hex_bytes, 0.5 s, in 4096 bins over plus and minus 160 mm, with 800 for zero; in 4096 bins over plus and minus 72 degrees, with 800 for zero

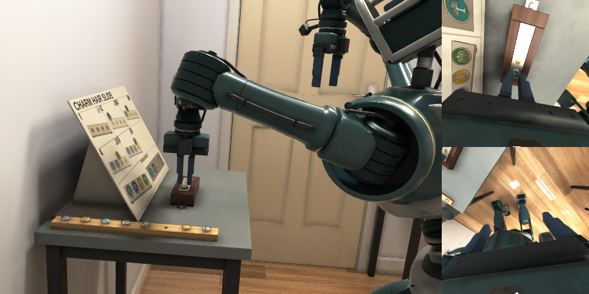R 278 51 1031, 0 100 0, 58 0 81, 110. L -72 318 957, -1 100 0, 100 1 -3, 13. Base. Camera 1178, 1 23 97, 100 -7 0

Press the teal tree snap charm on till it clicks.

8008008008008008000007FB8098C1800800800E1B800800800
